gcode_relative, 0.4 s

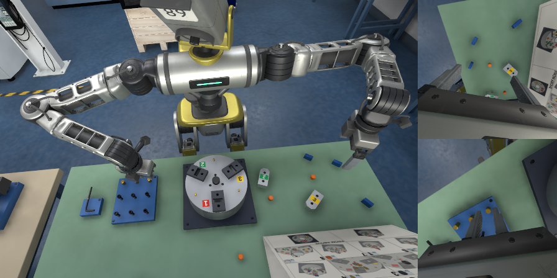R 246 -259 67, -15 4 -99, 28 96 0, 25. L 290 400 182, 0 0 -100, 93 -36 0, 110. Base. Camera 610 -21 757, -59 0 -81, 9 99 -6

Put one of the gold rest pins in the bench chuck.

T1 G91 G1 X0.2 Y0.8 Z-19.3
